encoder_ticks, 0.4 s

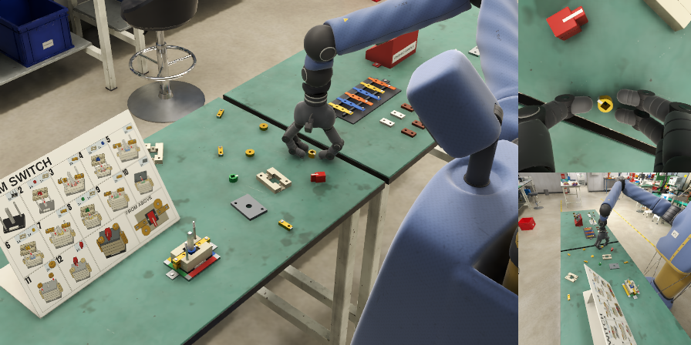R joints 119 47 -123 116 -71 12 128, 689 -304 4, 0 0 -100, 89 45 0, 32, tips 0 -28 159, 15 26 160, -15 26 160. Torso joints 559. Base. Camera -404 939 1236, 57 -54 -62, -69 -72 0
3397,2588,644,3364,1235,2179,3504,32,0,-28,159,15,26,160,-15,26,160,559,0,0,2048

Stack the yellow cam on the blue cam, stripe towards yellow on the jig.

3397,2589,644,3365,1235,2178,3505,20,0,-21,158,15,21,160,-15,21,160,559,0,0,2048
